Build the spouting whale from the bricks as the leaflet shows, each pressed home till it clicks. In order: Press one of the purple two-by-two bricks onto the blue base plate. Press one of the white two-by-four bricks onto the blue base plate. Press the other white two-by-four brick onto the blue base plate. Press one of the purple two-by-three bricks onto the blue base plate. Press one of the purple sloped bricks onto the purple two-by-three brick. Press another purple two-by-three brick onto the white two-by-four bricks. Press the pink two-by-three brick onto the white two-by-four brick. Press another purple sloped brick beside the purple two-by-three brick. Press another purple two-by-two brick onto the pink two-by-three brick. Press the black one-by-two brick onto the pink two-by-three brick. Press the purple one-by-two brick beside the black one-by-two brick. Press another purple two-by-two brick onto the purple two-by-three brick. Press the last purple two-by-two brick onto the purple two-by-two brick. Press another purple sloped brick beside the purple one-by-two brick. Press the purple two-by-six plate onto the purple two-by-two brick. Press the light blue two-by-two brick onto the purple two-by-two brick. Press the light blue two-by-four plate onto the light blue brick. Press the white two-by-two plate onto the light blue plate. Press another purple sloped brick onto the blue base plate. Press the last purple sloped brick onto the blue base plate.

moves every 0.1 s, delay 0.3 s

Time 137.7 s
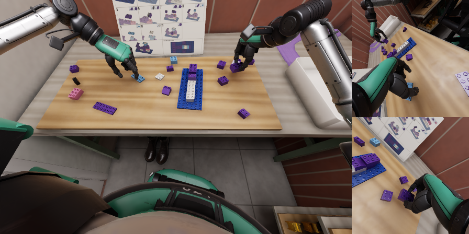C561 R558585354500600500478500597015t515525624i517565625m507544564r490541557l478541552e600568261 L449584343500600501402500518032t515486624i515421625m506456574r490460566l479461560e385536279

R474498491500480500500r500501499 L445500494
R475499491500480500500 L446500494500501501500
R475499491500481500500 L446500494
R475499491500481500500 L446502493500502500500
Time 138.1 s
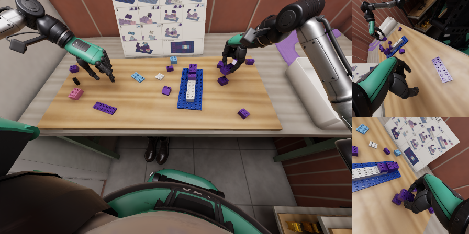C561 R546583350500600500447500585015t515525624i517565625m507545563r490542556l478542551e598568263 L423584340500600500402500520032t515486624i515421625m506456574r490460566l479461560e379531269

R475500491500480500500 L448504494
R474500491499480500500t504522494r500501500 L459509495
R474500491499480500500 L473514497
R474500491500480500500 L486514498499501501500
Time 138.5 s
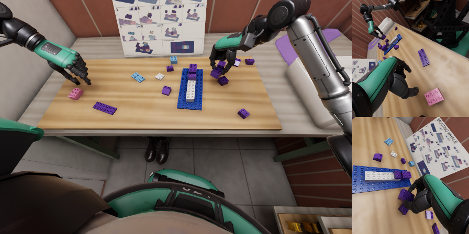C561 R536583346500600501428500570015t515525624i517565625m507545563r490543556l478542551e595568265 L403585338500600500402500521032t515486624i515421625m506456574r490460566l479461560e378529265

R475500491500480500500 L495510500
R475501491500480500500 L499505500
R476502491500481500500 L500502500
R480505492500484500500
